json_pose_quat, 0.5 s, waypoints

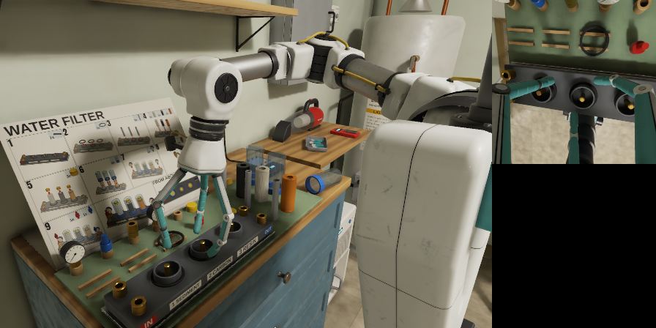R 383 82 72, 3 17 -99, -30 -94 -17, 78, tips 0 -45 200, 40 23 200, -39 23 199. Base. Camera -37 363 433, 66 -65 -38, -70 -71 2
{"arm": {"position": [0.383, 0.082, 0.072], "rotation": [0.085, -0.984, 0.154, -0.003], "gripper": 0.078, "thumb": [0.000, -0.045, 0.200], "index": [0.040, 0.023, 0.200], "middle": [-0.039, 0.023, 0.199]}, "base": [0.000, 0.000, 0.000]}

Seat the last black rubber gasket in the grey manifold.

{"arm": {"position": [0.445, 0.083, 0.076], "rotation": [0.021, -0.970, -0.243, -0.008], "gripper": 0.079, "thumb": [0.000, -0.046, 0.200]}}
